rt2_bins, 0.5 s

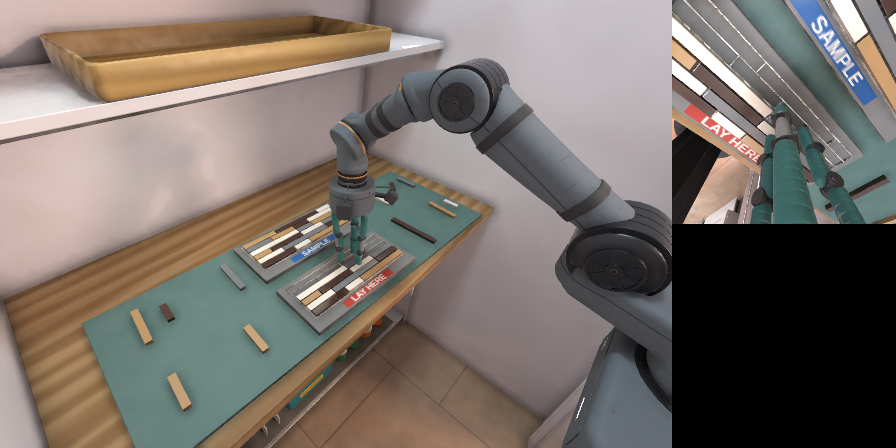R 639 -4 54, -8 1 -100, 100 -3 -8, 35. Camera 256 472 612, 54 -58 -61, -71 -70 4

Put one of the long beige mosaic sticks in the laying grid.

0 123 71 137 128 124 68 179
